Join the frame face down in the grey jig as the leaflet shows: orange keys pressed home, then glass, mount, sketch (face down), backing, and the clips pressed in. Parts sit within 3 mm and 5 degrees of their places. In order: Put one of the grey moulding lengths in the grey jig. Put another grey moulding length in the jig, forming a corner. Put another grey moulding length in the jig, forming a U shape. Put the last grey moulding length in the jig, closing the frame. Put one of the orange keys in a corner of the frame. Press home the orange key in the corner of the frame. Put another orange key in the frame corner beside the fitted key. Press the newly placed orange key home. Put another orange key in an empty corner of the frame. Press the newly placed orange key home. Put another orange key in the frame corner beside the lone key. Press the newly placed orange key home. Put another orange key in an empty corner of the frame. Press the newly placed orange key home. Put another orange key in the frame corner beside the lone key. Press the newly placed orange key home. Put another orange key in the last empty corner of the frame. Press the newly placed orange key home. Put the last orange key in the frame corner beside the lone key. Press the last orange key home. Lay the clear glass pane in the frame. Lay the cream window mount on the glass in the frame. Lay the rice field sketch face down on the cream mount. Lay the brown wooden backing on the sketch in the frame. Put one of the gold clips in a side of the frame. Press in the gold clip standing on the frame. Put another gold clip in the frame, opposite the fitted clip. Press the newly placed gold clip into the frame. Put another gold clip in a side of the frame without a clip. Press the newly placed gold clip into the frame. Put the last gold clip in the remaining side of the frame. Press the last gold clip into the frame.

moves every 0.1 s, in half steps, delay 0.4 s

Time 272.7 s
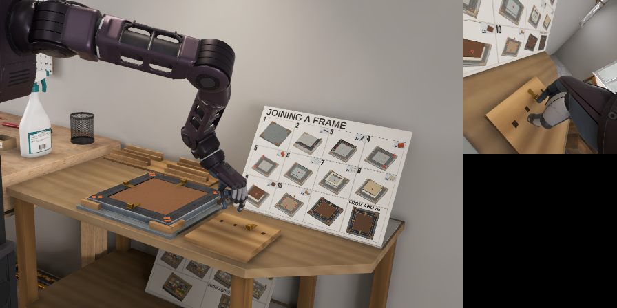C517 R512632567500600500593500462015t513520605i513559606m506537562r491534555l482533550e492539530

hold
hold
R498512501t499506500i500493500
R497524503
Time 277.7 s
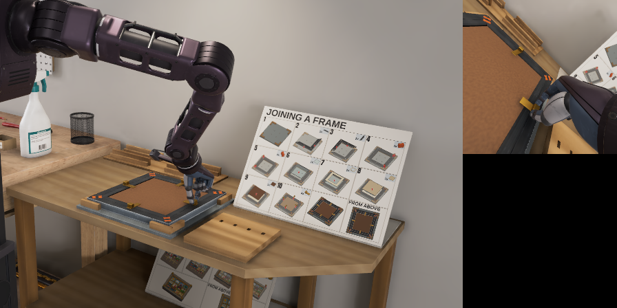C517 R485636588500600500550501587003t513528604i513550605m506538553r492535547l482535543e492540528

R498496501t499500500i500499500r500500499
R498494501t500498500i500502500r500499500
R498492499t500496500i499504500r500499500
R493482492t501493500i500508500m500500502r500500501l500500501
R489474483m500499505r500499503l500500503
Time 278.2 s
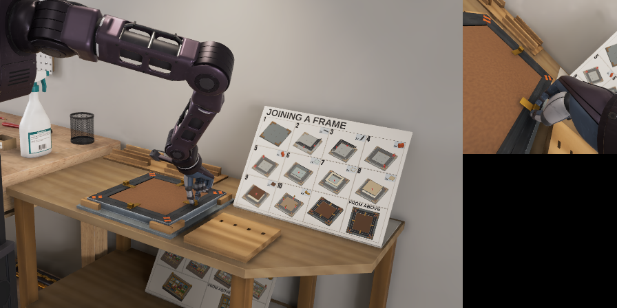C517 R485636588500600500550501587003t513528604i513550605m506538553r492535547l482535543e492541529

R487482477t500496500i500504500m500499504r500499506l501498504
R485498477m499499506l500499502
R490512486l501498503
R494520495m500500502r500500502
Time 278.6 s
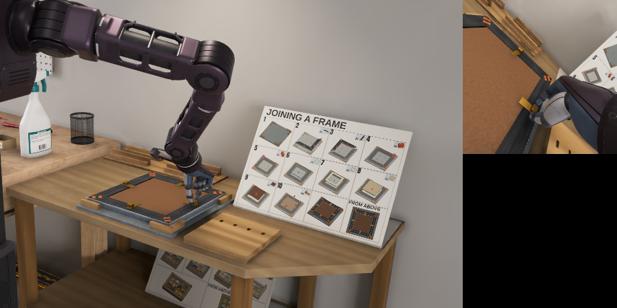C517 R485635587500600500550500587010t513524604i513555605m506538553r492534547l481535543e492540527

R498524501m500500502
R498524499500500500500r500500502l500500501
R497524497m500500502l500500501
R497520497i500502501
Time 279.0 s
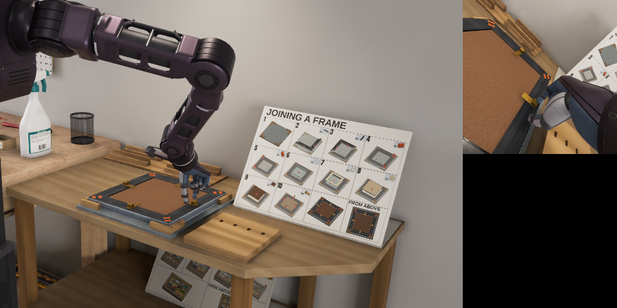C517 R482633583500600500550500587015t513520604i513559606m505536560r492533553l482533547e492539524

R499504496
R499486498
R498484501
R496488501
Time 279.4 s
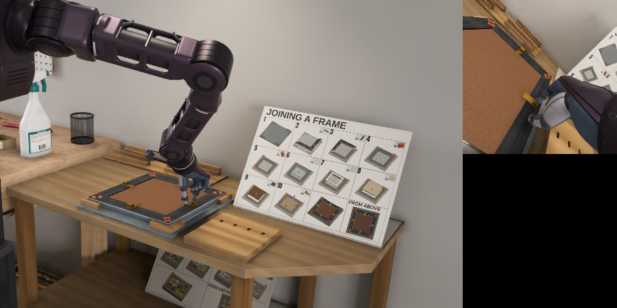C517 R482635584501600502550498587014t513520604i512557605m505536562r492533555l482532549e492540525

Ri500499500
hold
hold
R499470502t500491500i500509500
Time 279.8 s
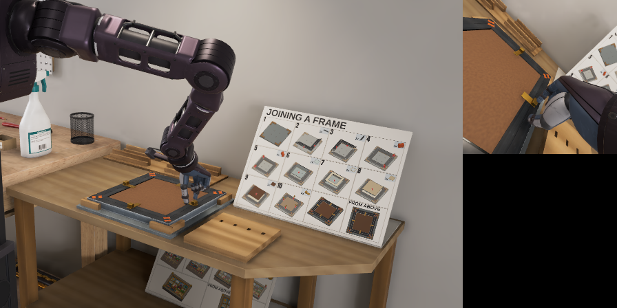C517 R483633583500600500550500587016t513520604i512560606m505536562r492533555l482532550e492539523

R497438503500498500500
R490412509500494500500
R482404518500490500500
R475398528500486500500
